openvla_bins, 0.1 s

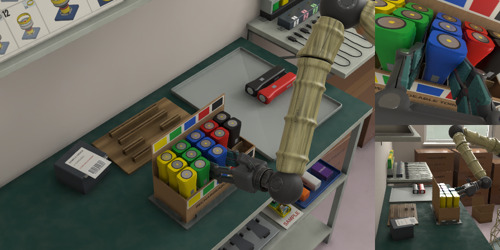R 89 107 1587, -67 -21 71, 70 -50 51, 53. Base. Camera 2108, -1 -72 -69

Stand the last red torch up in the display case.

128 128 128 128 128 128 122 128 128 128
